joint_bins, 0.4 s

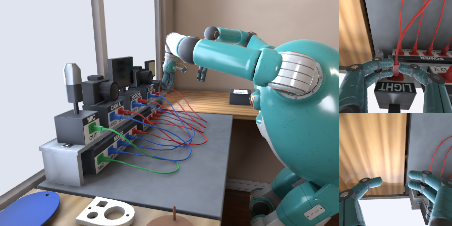R joints 130 104 -80 130 106 -88 -35, 413 -299 161, 18 0 -98, 0 100 0, 50, tips 0 -34 131, 12 33 132, -12 33 132. L joints 132 14 -75 55 89 -91 -22, 566 -146 130, 19 -2 -98, 2 100 -2, 7, tips 0 13 130, 12 -11 130, -12 -11 130. Torso joints 357. Base. Camera 227 986 346, 26 -93 -27, -96 -27 -1

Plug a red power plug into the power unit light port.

128 128 128 128 128 128 128 102 128 128 128 128 128 128 128 128 128 128 128 128 128 128 128 128 0 128 127 126 128 126 132 128 128 128 128 128 128 128
